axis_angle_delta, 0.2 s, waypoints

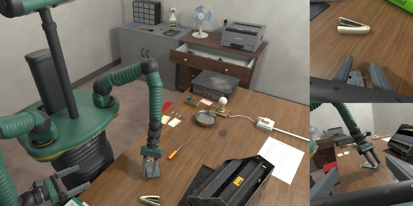R 343 -202 955, 24 96 -12, 97 -24 7, 110. L 489 77 792, 26 -59 -77, -91 -41 0, 41. Base. Camera 975 -482 1785, -50 64 -58, 79 61 -1

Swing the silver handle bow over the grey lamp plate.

right position: 0.0 0.1 0.0; rotation: -0.82 -0.51 -0.25 0.1
left position: -0.3 1.4 0.0; rotation: -0.05 -0.02 1.00 8.0; gripper: 3.8
